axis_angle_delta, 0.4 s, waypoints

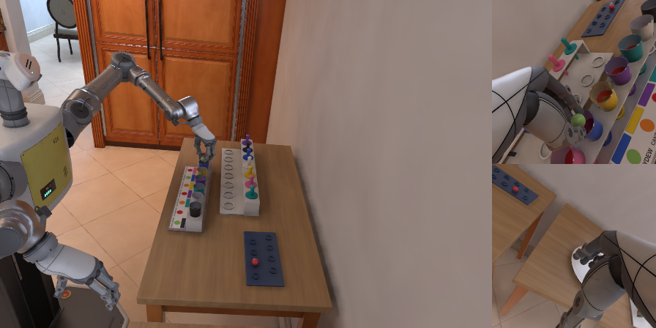R 406 -387 226, 0 0 -100, 100 0 0, 104, tips 9 -10 133, 25 112 135, 7 113 135, -11 113 131. L 537 435 118, 0 0 -100, -89 46 0, 14, tips 16 -33 134, 26 -64 136, 6 -61 135, -11 -46 60. Base. Camera 728 -884 908, 0 86 -52, 99 6 10

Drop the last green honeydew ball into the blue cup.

right position: 0.0 0.0 0.0; rotation: 0.99 0.13 -0.03 0.1
left position: 0.0 0.0 -0.1; rotation: 1.00 0.07 0.00 0.1; gripper: 1.7; thumb: 0.0 0.1 0.0; index: 0.0 -0.2 0.0; middle: 0.0 -0.1 0.0; ring: 0.0 0.0 0.0
base: 0.0 0.0 0.0
